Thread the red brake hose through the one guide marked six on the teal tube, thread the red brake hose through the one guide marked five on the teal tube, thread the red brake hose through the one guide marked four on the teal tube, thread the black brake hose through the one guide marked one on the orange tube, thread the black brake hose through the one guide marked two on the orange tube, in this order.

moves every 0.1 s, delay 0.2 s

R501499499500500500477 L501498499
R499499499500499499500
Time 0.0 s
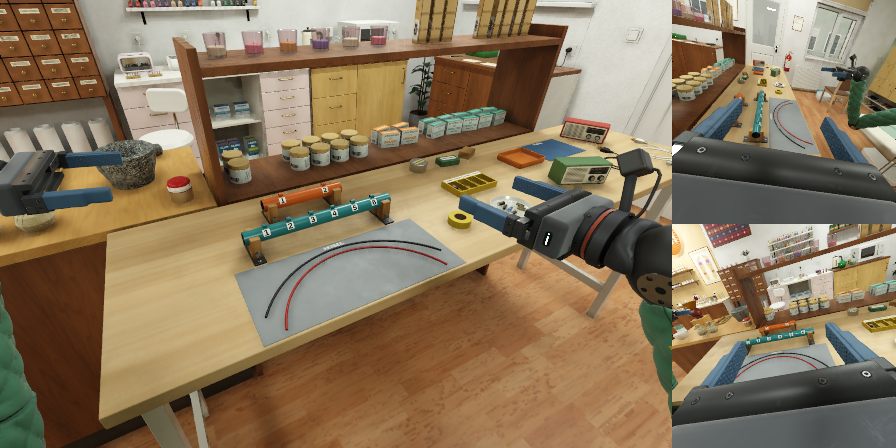C534 R561556360449507586586502551110e639654260 L421553371594507534533505406110e381662298

R495500499501496499460
R490502500501493497466
R485505502501489495464
R481506503501486494500
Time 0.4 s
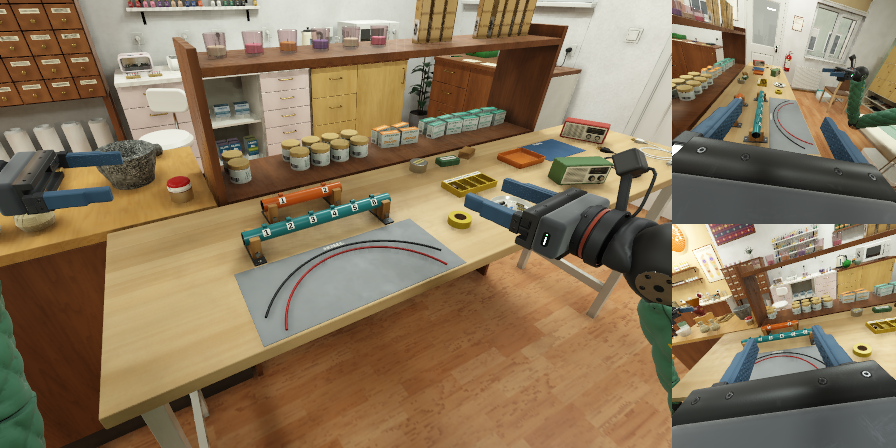C534 R559557360445508583584500555065e640653260 L421553371594507534533505406110e381662298

R478508503501484494479 L500499498
R477508503501483493500
R478508503502482493500
R477508502502482493500
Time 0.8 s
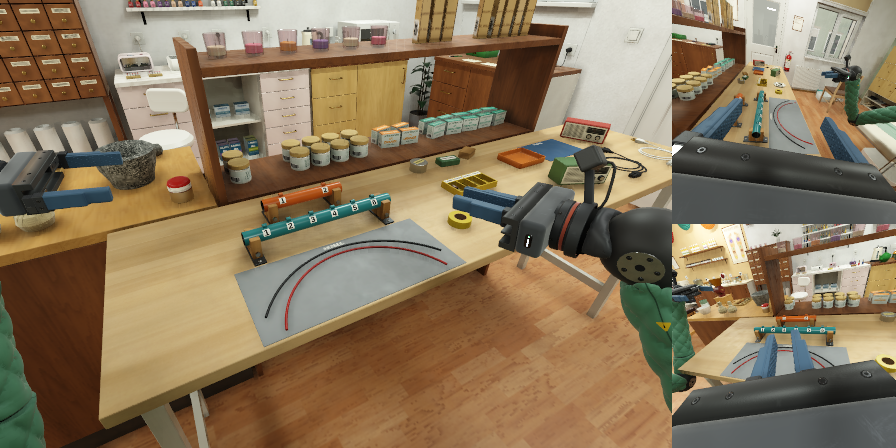C534 R550560362430512570570492571020e645648263 L421554371594507534533505406110e381662298

R478508502501483493500
R478508501501483492500
R478508500502482492500
R479508499502483493500
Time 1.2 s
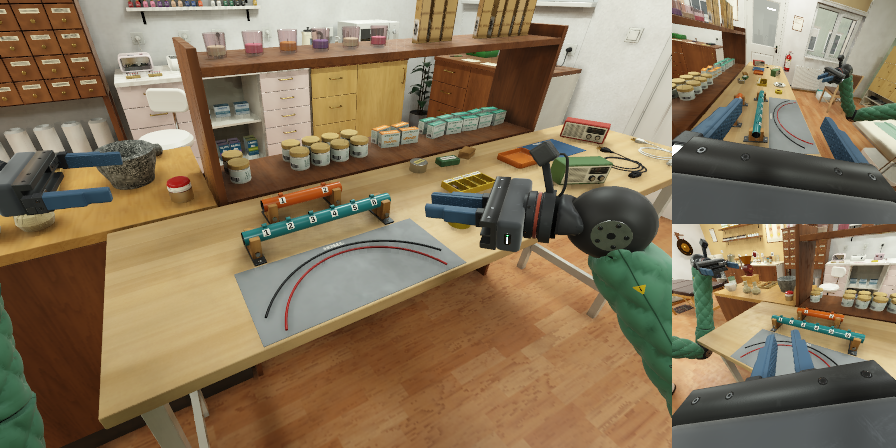C534 R540564364415520550547484587020e647642270 L421554370594507534533505406110e381662298

R479508499501483493500
R479508499501482492500e485492528
R479508499501482492500
R479509499501483493500
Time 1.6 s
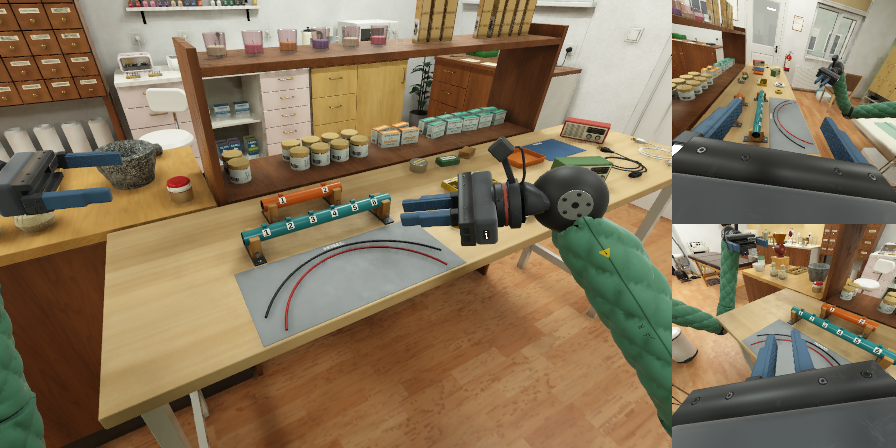C534 R530568364408529527521478595020e645637280 L421554370594507534533505406110e381662298

R481508498502483493500
R482508497502483492500
R482508496501483492500
R482508496501483493500
